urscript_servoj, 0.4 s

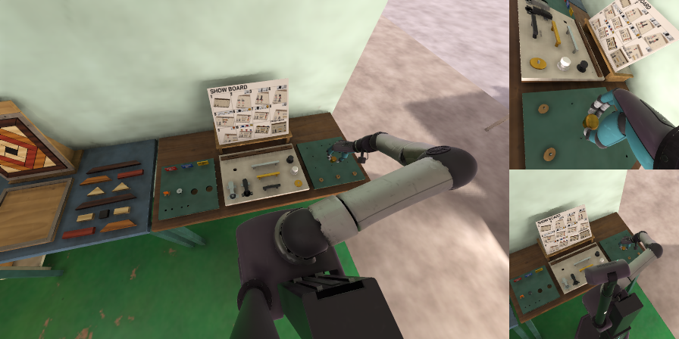R joints 80 73 38 73 -2 51 -107, 425 -376 973, 0 -1 -100, 71 71 0, 25, tips 15 25 124, 23 65 125, 6 65 125, -10 41 57, -22 41 52. Torso joints 883. Base. Head -12 60. Camera 6 137 1752, 49 -10 -87, -20 -98 0
servoj([1.3944, 1.2703, 0.6694, 1.2784, -0.0291, 0.8873, -1.8598])
rq_move(189)
set_thumb([0.015, 0.025, 0.124])
set_index([0.023, 0.065, 0.125])
set_middle([0.006, 0.065, 0.125])
set_ring([-0.010, 0.041, 0.057])
set_little([-0.022, 0.041, 0.052])
set_torso([0.883])
set_base([0.000, 0.000, 0.0000])
set_head([-0.2013, 1.0494])

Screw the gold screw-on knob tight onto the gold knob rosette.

servoj([1.2704, 1.2949, 0.6937, 1.2152, -0.2471, 1.2580, -2.2353])
rq_move(229)
set_thumb([0.016, 0.042, 0.119])
set_index([0.022, 0.058, 0.123])
set_middle([0.006, 0.057, 0.122])
set_ring([-0.010, 0.044, 0.056])
set_little([-0.022, 0.042, 0.051])
